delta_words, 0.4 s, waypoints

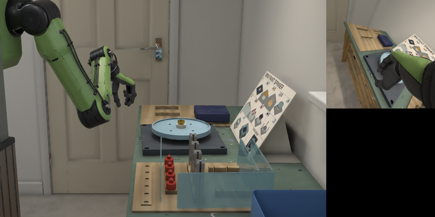R -153 459 1740, 0 100 0, 79 0 61, 24, tips 15 27 124, 24 66 125, 6 67 125, -10 40 66. Base. Camera 627, 0 27 96, 100 -1 0

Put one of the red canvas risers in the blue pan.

R near 1 tipaway 0 open 1t500500500i499500500m500500500r500500500 B500500385
